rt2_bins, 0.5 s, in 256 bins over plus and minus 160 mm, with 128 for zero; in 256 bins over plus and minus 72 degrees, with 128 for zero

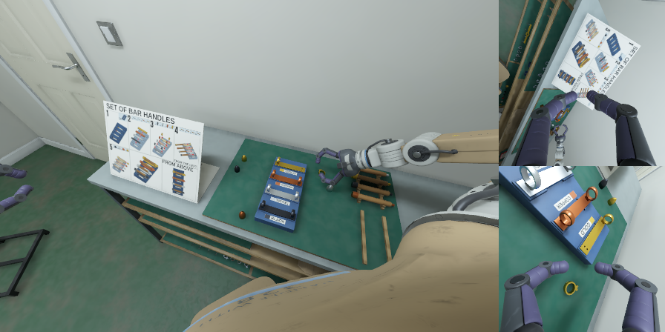R 376 -463 884, 59 40 -70, 80 -16 58, 36, tips 0 -26 130, 0 26 131. L 462 271 1130, 55 -51 -67, 77 0 64, 14, tips 0 16 146, 0 -15 147. Base. Head -26 49. Camera 87 -35 1411, 59 -29 -75, -44 -90 0

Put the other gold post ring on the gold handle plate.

0 141 98 109 69 156 182 183 128 128 128 128 128 128 128 128 128 128 128 128 227 128 128 128 128 128 128 128 128 128 128 128
